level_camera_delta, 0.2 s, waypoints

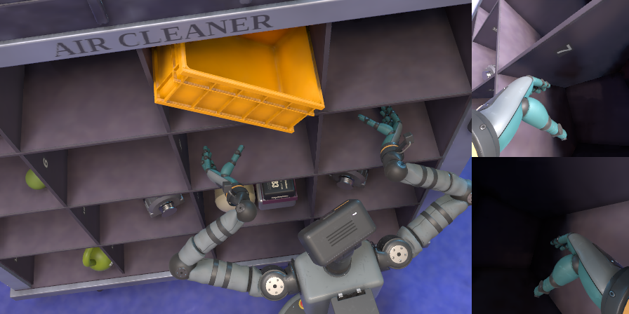R 287 1650 957, -60 4 80, 74 42 53, 96, tips 15 -12 123, 21 106 124, 4 106 125, -13 107 122, -28 104 102. L -169 1650 849, 17 2 98, 93 -33 -15, 96, tips 15 12 123, 21 -106 124, 4 -106 125, -13 -107 122, -28 -104 102. Camera 1787, -7 89 45, 100 8 0

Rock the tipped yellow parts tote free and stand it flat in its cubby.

R500500500 L500500500r500501500
